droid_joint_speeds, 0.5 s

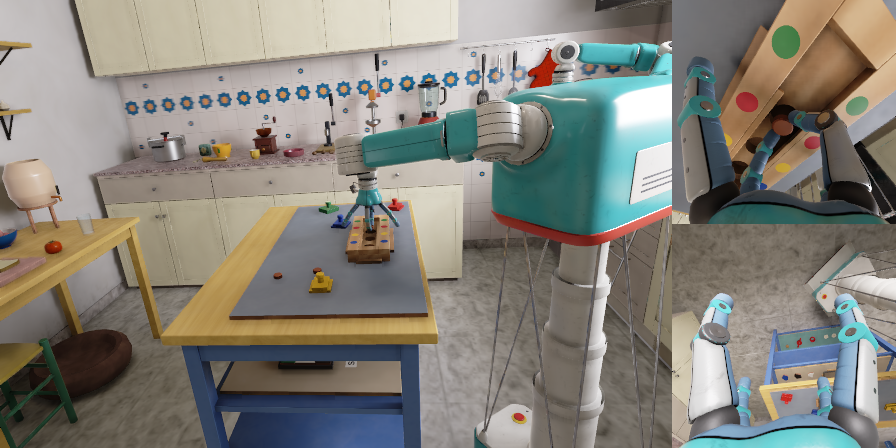R joints 74 95 -52 120 111 -99 -44, 349 -380 311, 0 0 -100, 0 100 0, 126, tips 0 -73 123, 72 0 123, 0 72 123, -72 0 123. L joints 70 48 -76 78 -96 77 0, 532 266 57, 0 0 -100, 73 -69 0, 19, tips 0 16 123, 87 0 115, 0 -16 123, -86 0 116. Torso joints 520. Base. Camera -528 936 518, 84 -43 -34, -48 -87 -9

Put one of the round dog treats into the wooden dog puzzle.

[0.00, 0.00, 0.00, 0.00, 0.00, 0.00, 0.00, 0.00, 0.000, 0.000, 0.000, 0.000, 0.000, 0.000, 0.000, 0.000, 0.000, 0.000, 0.000, 0.000, -0.02, -0.01, -0.01, -0.02, -0.01, -0.02, -0.01, 0.80, 0.000, 0.014, 0.003, 0.000, 0.000, 0.000, 0.000, -0.017, 0.005, 0.000, 0.000, 0.000, 0.000, 0.000, 0.000, 0.000]
